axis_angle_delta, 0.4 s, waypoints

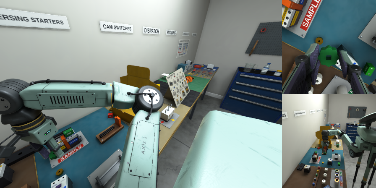R 595 -7 158, 1 1 -100, -87 -50 -1, 34. Base. Camera 215 -68 525, 57 -65 -50, -75 -66 0

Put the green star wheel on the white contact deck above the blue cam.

position: -4.1 -14.8 0.7; rotation: -0.03 0.06 -1.00 11.8; gripper: 3.1
base: 0.0 0.0 0.0
